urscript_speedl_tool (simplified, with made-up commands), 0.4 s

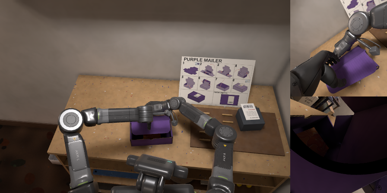R -22 1176 825, -22 89 40, -98 -18 -13, 62, tips 15 8 124, 21 85 126, 4 85 125, -13 86 122, -27 85 110. L -33 1053 689, 0 100 -6, 5 -6 -100, 62, tips 15 -8 124, 21 -85 125, 4 -85 125, -12 -86 122, -27 -88 109. Base. Camera 1241, -4 77 63, 100 5 0

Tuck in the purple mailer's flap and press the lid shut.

right: speedl(in_tool([0.000, 0.000, 0.000, 0.00, 0.00, 0.00]), a=5)
right: rq_move(93)
right: set_thumb([0.000, 0.000, 0.000])
right: set_index([0.000, 0.000, 0.000])
right: set_middle([0.000, 0.000, 0.000])
right: set_ring([0.000, 0.000, 0.000])
right: set_little([0.000, 0.000, 0.000])
left: speedl(in_tool([0.001, 0.001, 0.056, 0.23, 0.00, 0.00]), a=5)
left: rq_move(91)
left: set_thumb([0.000, 0.000, 0.000])
left: set_index([0.000, 0.000, 0.000])
left: set_middle([0.000, 0.000, 0.000])
left: set_ring([0.000, 0.000, 0.000])
left: set_little([0.000, 0.000, 0.000])
set_base([0.000, 0.000, 0.000])
